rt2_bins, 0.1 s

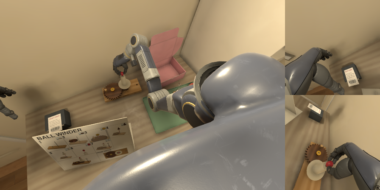R 553 -180 218, 1 0 -100, 50 87 0, 13, tips 16 32 124, 24 60 125, 6 59 125, -10 43 56, -22 42 51. L 508 289 390, 0 0 -100, -100 0 0, 96, tips 15 12 123, 21 -106 124, 4 -106 125, -13 -107 122, -28 -104 102. Base. Head -33 62. Camera 88 -34 795, 39 -26 -88, -55 -84 0

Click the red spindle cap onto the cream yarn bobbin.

0 129 128 126 128 128 128 255 128 128 128 128 128 128 128 128 128 128 128 128 128 128 128 128 128 128 128 128 128 0 128 128 128 128 128 128 128 128 128 128 128 128 128 128 128 128 128 128 128 128
